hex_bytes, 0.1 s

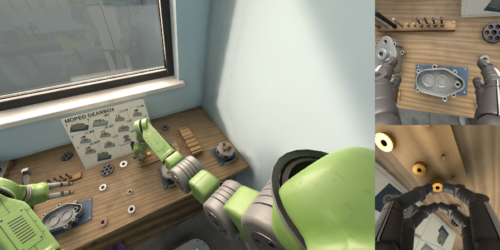R -278 727 457, -31 95 1, -4 0 -100, 13, tips 18 -14 146, 18 15 146, -18 6 143, -18 -6 143. L -553 605 195, -29 91 30, 89 15 43, 126, tips 18 74 147, 18 -74 147, -18 -74 147, -18 74 147. Base. Camera 769, 0 72 70, 100 0 0

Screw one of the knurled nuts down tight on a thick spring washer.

8588867137587FF5E6FFF80080080080080D8008008008008008008007FF7FC801800800800000800800800800800800800800800800800800800800800
